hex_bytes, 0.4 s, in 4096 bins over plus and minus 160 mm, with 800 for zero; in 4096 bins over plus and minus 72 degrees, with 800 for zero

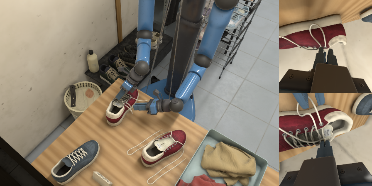R -94 1100 775, -55 80 -24, -32 -47 -82, 2. L 3 1125 725, -93 32 16, -31 -47 -83, 13. Base. Camera 2039, 1 81 59, 100 -2 0

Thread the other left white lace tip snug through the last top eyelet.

5717D481D8137EE7FFFFF6F086A4D28C7A848D3DBF800800800
